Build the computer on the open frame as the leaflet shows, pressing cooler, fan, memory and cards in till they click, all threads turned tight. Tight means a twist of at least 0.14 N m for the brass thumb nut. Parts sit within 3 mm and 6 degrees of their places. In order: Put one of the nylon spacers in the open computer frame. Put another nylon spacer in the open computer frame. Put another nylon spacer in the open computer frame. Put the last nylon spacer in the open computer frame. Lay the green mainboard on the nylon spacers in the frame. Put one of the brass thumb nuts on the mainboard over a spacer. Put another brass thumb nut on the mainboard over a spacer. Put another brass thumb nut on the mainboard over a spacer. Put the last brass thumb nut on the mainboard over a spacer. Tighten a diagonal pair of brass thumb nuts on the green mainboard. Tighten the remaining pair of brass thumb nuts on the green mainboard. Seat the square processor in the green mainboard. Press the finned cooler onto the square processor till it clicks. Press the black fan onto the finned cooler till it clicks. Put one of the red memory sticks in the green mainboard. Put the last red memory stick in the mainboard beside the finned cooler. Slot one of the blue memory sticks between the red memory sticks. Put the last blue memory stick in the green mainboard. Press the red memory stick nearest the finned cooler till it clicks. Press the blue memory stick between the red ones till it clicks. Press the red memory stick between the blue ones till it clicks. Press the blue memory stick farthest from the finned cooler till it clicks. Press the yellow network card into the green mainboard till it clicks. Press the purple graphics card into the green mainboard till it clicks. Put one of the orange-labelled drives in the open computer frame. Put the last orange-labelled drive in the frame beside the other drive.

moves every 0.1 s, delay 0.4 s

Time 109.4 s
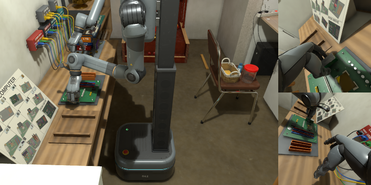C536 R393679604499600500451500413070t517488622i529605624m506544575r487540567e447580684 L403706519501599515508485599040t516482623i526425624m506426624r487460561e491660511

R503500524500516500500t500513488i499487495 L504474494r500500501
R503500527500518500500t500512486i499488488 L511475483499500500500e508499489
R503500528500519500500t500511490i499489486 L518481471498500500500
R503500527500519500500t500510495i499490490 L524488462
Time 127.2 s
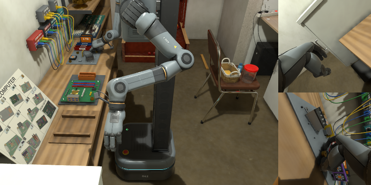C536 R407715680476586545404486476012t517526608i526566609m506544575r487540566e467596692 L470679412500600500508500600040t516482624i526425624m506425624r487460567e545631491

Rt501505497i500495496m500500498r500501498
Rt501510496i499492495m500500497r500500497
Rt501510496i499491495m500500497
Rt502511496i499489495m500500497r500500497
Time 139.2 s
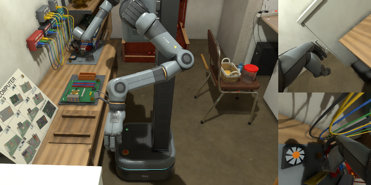C536 R372709675513597522431493572015t517524607i526568609m506544575r487540566e450612680 L470679412500600500508500600040t516482624i526425624m506425624r487460567e545632491

hold
R500500500t500504500i500495500
hold
Rt500504500i500495500
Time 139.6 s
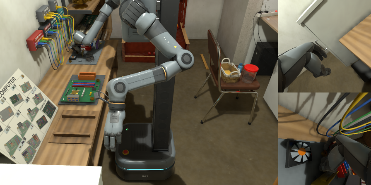C536 R372715675513597522431493572015t517524607i526568609m506544575r487540566e449616678 L470679412500600500508500600040t516482624i526425624m506425624r487460567e545632491

Ri500495500
Ri500499500
Rt500500499i500497498m500500499
Rt501504498i500495497m500500497r500500497
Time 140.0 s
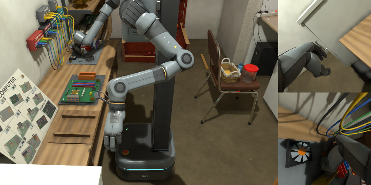C536 R372715675513597522431492572010t517528608i525564609m506544575r487540566e449616678 L470679412500600500508500600040t516482624i526425624m506425624r487460567e545632491

Rt501507497i500493496
Rm500500497r500500497
Rt501508497i499492496m500500497r500500497
Rm500500497r500500497
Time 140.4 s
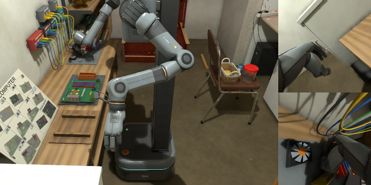C536 R372715675513597522431493572009t517528607i525562609m506544575r487540566e449616678 L470679412500600500508500600040t516482624i526425624m506425624r487460567e545632491

Ri499491496m500500497r500500497
Rt502504499i500494498m500500497r500500497
R500497500m500500497
R500491500m500500497r500501498
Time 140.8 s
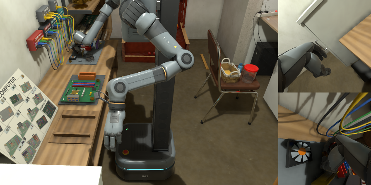C536 R372715675513597522431493572007t517529607i525561608m506544571r487540562e449616678 L470679412500600500508500600040t516482624i526425624m506425624r487460567e545632491

R500484500m500500497e500488506
R500479500
R500477499t501505498m500501498r500501499
R500477499
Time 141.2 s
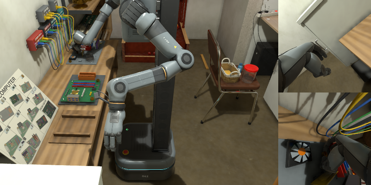C536 R372714675513597522431493572007t517529607i525561609m506544567r487540559e449616678 L470679412500600500508500600040t516482624i526425624m506425624r487460567e545632491

R500477498t501506498i500493497r500501499
R501477497500499499500r500501499
R501477496i499492497
R500478495500499500500t501507497i499492496
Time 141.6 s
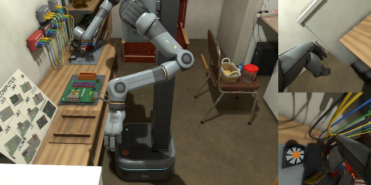C536 R372705674512597522431492572007t517529607i525561609m506545564r487542557e450610681 L470679412500600500508500600040t516482624i526425624m506425624r487460567e545632491

R500478494500498500500
R500478493500497500500i499492496e500484504
R501479491500497500500e502487504
R501480489500497500500e502490503
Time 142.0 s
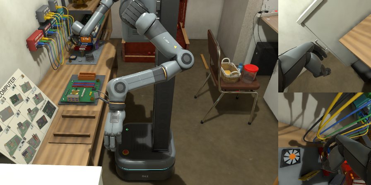C536 R373695673513597522430493571007t517529607i525561610m506545564r486543556e452605684 L470679412500600500508500600040t516482624i526425624m506425624r487460567e545632491

R502481488500497499500
R501481487500496500500
R501481483500495500500
R501480477500494500500
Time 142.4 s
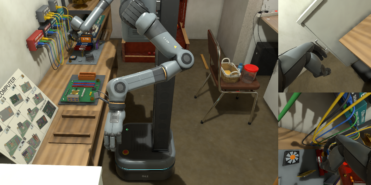C536 R373686669511597523427492568007t516529607i525561609m506545564r486543556e453599686 L470679412501600500508500600040t516482624i526425624m506425624r487460567e545631491

R503479469500491499500
R504479458500488500500
R504482451500486500500e491499496
R504487447500484500500e487503493
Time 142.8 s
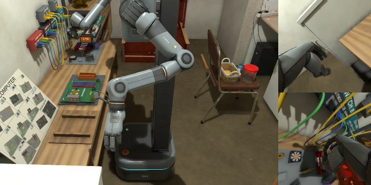C536 R373678663510597524423492563007t516529607i525561609m506545564r486543556e454596687 L470679412500600500508500600040t516482624i526425624m506425624r487460567e545631491

R504492446500484499500e484508490
R505497445500484499500e482512487
R504499444500483500500e481514485
R504500445500483500500e480513483
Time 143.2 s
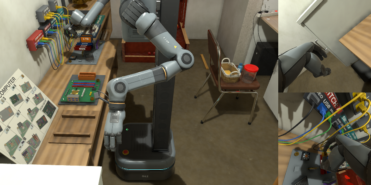C536 R375670644505597525413492548007t516529607i525561609m506545564r486543556e452595686 L470679412500600500508500600040t516482624i526425624m506425624r487460567e545631491

R505500445499484500500e479513480
R505499444499484500500e479512479
R505500445500483500500e479512476
R504500446500484500500e479510475
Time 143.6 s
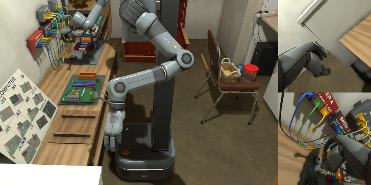C536 R377668621499596526403492525007t516529607i525561609m506545564r486543556e444599681 L470679412501600499508500600040t516482624i526425624m506425624r487460567e545631491

R505501446499484500500
R505500445499484500500
R505499445500484500500e481507470
R505499446500483500500t502509497i499491495e482504468
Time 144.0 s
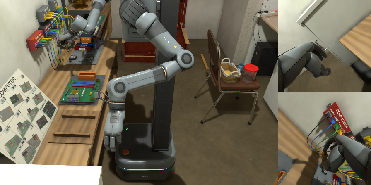C536 R379668597493596526400492501007t516529607i525561609m506545564r486543556e435605671 L470679412501600499508500600040t516482624i526425624m506425624r487460567e545631491

R504499446499483500500t502510496i499489494e484503468
R505500445499484500500t503511496e485503466
R505500446500484500500t503512495i499488493e487503465
R504499446500483500500e489501465
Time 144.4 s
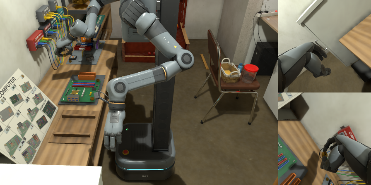C536 R381668573487596523403492477007t516529607i525561609m506545564r486543556e426609658 L470679412500600500508500600040t516482624i526425624m506425624r487460567e545632491

R504500446499483500500e490499464
R505500445499484500500e492499463
R504506450499485500500e495500465
R503517460499487500500
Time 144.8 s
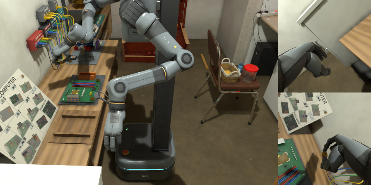C536 R382668549482596520412493454007t515529607i525560609m506545564r486543556e419610644 L470679412500600499508500600040t516482624i526425624m506425624r487460567e545632491

R502529474499492500500
R501536488499496500500
R500541498
R500542501e509518494
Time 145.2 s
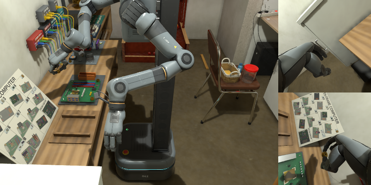C536 R384670527478596515425493435007t515529607i525560609m506545564r486543556e416610627 L470679412500600500508500600040t516482624i526425624m506425624r487460567e545632491

R500542501e510517493
R500541501e511518492
R500534501
R500524501
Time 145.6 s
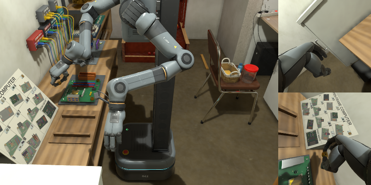C536 R384686521477596513428493430007t515529607i525560609m506545564r486543556e419617620 L470679412500600500508500600040t516482624i526425624m506425624r487460567e545631491

R500514500t504510496i499490494
Rt503507498i499493497
Rt503505498i499494497
hold
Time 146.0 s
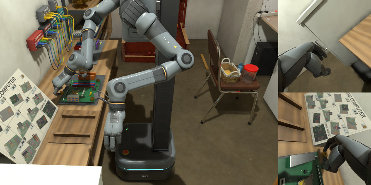C536 R384702521477597513428493431007t515529607i525560609m506545564r486543556e423624617 L470679412500600500508500600040t516482624i526425624m506425624r487460567e545631491

hold
Rt502506498
R500500501
R500502500i500493497
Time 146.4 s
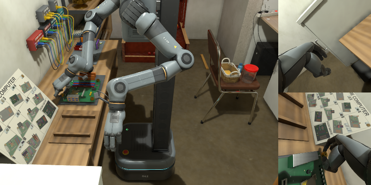C536 R384704521477597513428492431007t516529608i525560610m506545564r486543556e424626616 L470679412500600500508500600040t516482624i526425624m506425624r487460567e545631491

R500505499t502507497
R500506499i500493496
R500505500
Ri500492496
hold
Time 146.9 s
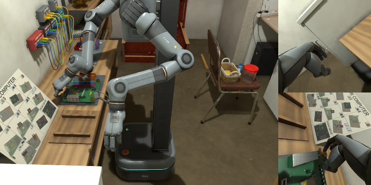C536 R384704521477597513428492431007t517529608i525560610m506545564r486543556e424626616 L470679412500600500508500600040t516482624i526425624m506425624r487460567e545631491

R500500500
hold
hold
hold
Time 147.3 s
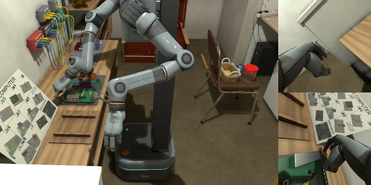C536 R384706521477597513428492431007t517529608i525560610m506545564r486543556e425627615 L470679412500600500508500600040t516482624i526425624m506425624r487460567e545631491

R500501500
R500503500
R501504500
R501504500
R500505500
R500505500
R500503500
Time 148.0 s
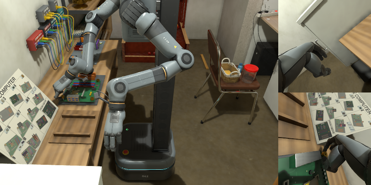C536 R384707521477597513428492431007t517529608i525560610m506545564r486543556e426627615 L470679412500600500508500600040t516482624i526425624m506425624r487460567e545631491

hold
hold
Rt501504499i500496498
Rt499500500i500499500
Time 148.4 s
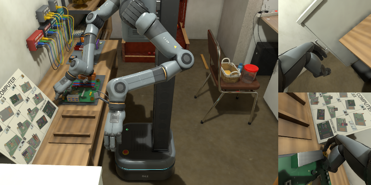C536 R384709521477597513428492431007t517529608i525560610m506545564r486543556e426628614 L470679412500600500508500600040t516482624i526425624m506425624r487460567e545631491

Rt500499500i500501500
Rt500498500i500502500
Rt500497500i500503500
Rt500497500i500503500
Rt501495500i501507500m500499504r500499504
R500500500t501498499i501506499m500500506r500499505
Rm500500506r500499505
Rt500501500m500500506r500499505
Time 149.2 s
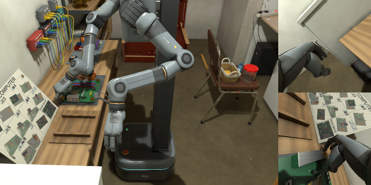C536 R384710521477597513428492431012t516526608i525563610m506545564r486543556e427628614 L470679412500600500508500600040t516482624i526425624m506425624r487460567e545631491

R500497500m500499505r500499505 L499500503
R500491500i500499500m500499504r500499504 L498500508
R500483500e492490505 L496500519
R500475501r500500501e489486507 L493500531
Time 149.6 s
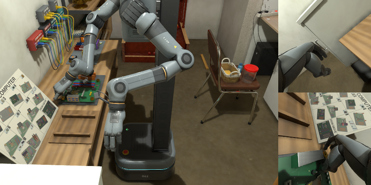C536 R384710521477597513428492431017t517523607i526570609m506545570r487541561e427628614 L470679412500600500508500600040t516482624i526425624m506425624r487460567e545631491

R500468501e489484509 L491500541
R500462501e489483509 L489499546
R500459500e489482509 L488499549
R500459500e490483507 L488500550
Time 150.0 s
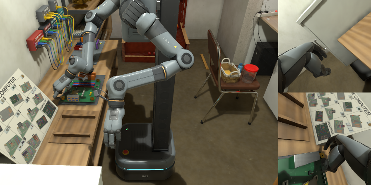C536 R384704521477597513428492431016t517524608i526569609m506544574r487540566e425626615 L469679417500600500508500600040t516482624i526425624m506425624r487460567e546632494

R500467500e492485505 L489501547e505497514
R499477500 L490500544e507492502
R500487500 L492500535e506493497
L495501523e504495495
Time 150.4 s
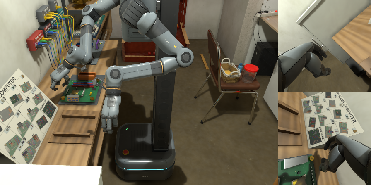C536 R384688521477597513428492431016t517524608i526569609m506544575r487540566e420619619 L464679437500600499508501600040t516482624i526425624m506425624r487460567e547633503

L497501512e502497495
L499501505e501499497
hold
L500500500
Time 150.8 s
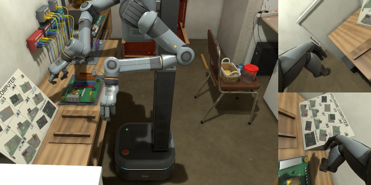C536 R384679521477597513428492431016t517524608i526569609m506544575r487540566e418614621 L460679454500600499508501600040t516482624i526425624m506425624r487460567e549631506

hold
B500500498
B500500493
B500500485
B500500477
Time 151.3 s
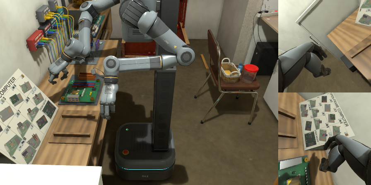C536 R384679521477597513428492431016t517524608i526569609m506544575r487540566e418614621 L459679456501600499508501600040t516482624i526425624m506425624r487460567e550630505

L499500501 B500500469
B500500463
R500500501 B500500456
B500500450
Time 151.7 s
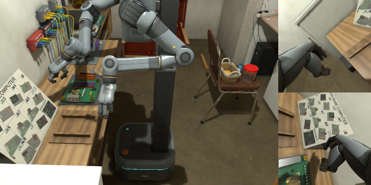C536 R383679524478596514427492433016t517524608i526569609m506544575r487540566e419614623 L457679458500600499511500599040t516482624i526425624m506425624r487460567e548630504

B500500444
R500500501 B500500439
L499499501 B500500434
B500500429
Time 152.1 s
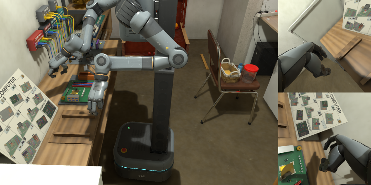C536 R379679539479597516419492442016t517524608i526569609m506544575r487540566e425614632 L444679464500600499522500598040t516482624i526425624m506425624r487460567e541631500

B500500425
B500500421
R500499501 B500500418
B500500417
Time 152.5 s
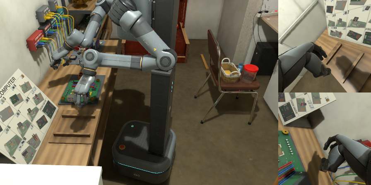C536 R376679564483597520410492458016t517524608i526569609m506544575r487540566e438614645 L426679478500600499540501592040t516482624i526425624m506425624r487460567e528631494

B500500416
B500500415
B500500415
B500500415
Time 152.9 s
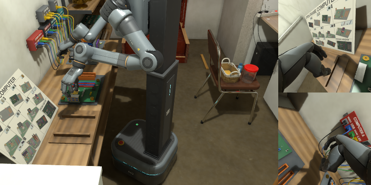C536 R379679595488597523402492480016t517524608i526569609m506544575r487540566e458614659 L407679499500600499560500580040t516482624i526425624m506425624r487460567e511631491

B500500416
B500500418
B500500421
B500500425
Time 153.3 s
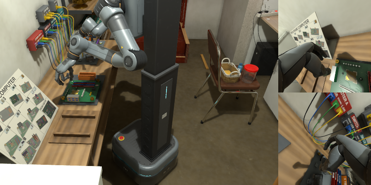C536 R390679625494597525400492505016t517524608i526569609m506544575r487540566e482614668 L393679526500600499578500562040t516482624i526425624m506425624r487460567e492631492

R500500499 B500500429
B500500434
B500500440
L500500499 B500500445
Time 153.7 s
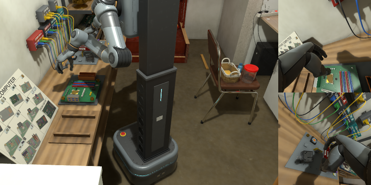C536 R407679652500597526405492529016t517524608i526569609m506544575r487540566e507614671 L387679555500600499591501542040t516482624i526425624m506425624r487460567e474631498

B500500451
B500500458
R500500499 B500500465
B500500472
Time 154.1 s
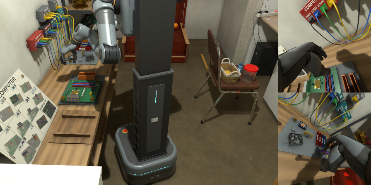C536 R425679669505597526412492547016t517524608i526569609m506544575r487540566e528614669 L386679578500600499597501523040t516482624i526425624m506425624r487460567e461631506

R499500499 L500500499 B500500479
B500500486
L500500499 B500500494
B507500498
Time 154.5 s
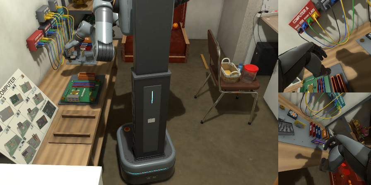C536 R438679678508597525418492557016t517524608i526569609m506544575r487540566e541614665 L389679592499600499599501511040t516482624i526425624m506425624r487460567e453631512

B520500500
R499501502 B531500500
B532500500
B522500500
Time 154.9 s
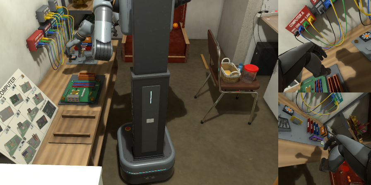C536 R442679680509597524420492560016t517524608i526569609m506544575r487540566e546614663 L390679596499600499600501508040t516482624i526425624m506425624r487460567e451631515

B508500503
B499500513
B498500527
L500500496501500500500 B499500542
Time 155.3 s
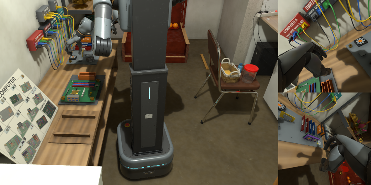C536 R440680693509597524420493560016t517524608i526569609m506544575r487540566e544614673 L388679609500600499600500508040t516482624i526425624m506425624r487460567e450630525

R498502503 L498501503 B500500553
L498501504e504501502 B500500562
R499500500 Le504502502 B501500569
B500500574
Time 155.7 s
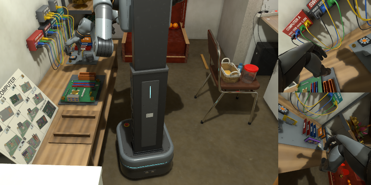C536 R435678688508596525417492556016t517524608i526569609m506544575r487540566e540614677 L387679601499600500599501513040t516482624i526425624m506425624r487460567e451631525

R500499497 L501499497 B500500576
B500500576
L500500501 B500500573
B500500567
